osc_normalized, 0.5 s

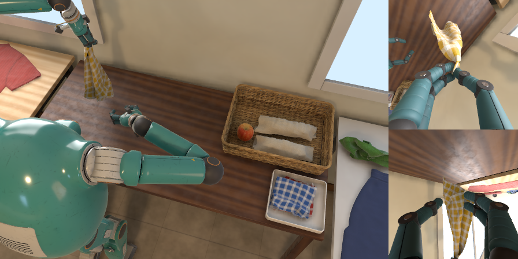R 388 -85 944, 53 70 -48, -80 61 0, 40, tips 0 -29 146, 12 28 146, -12 28 147. L 504 45 1192, 32 -9 -94, 82 53 23, 0, tips 0 7 146, 12 -5 147, -12 -3 147. Base. Camera -381 -610 2050, 56 15 -81, 28 -96 2

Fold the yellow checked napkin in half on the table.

[0.016, 0.074, -0.008, 0.099, -0.076, -0.040, 0.36, 0.000, 0.000, 0.000, 0.000, 0.000, 0.000, 0.000, 0.000, 0.000, 0.031, -0.008, -0.002, -0.155, 0.035, 0.371, 1.00, 0.000, 0.000, 0.000, 0.000, 0.000, 0.000, 0.000, 0.000, 0.000, 0.000, 0.000, 0.000]
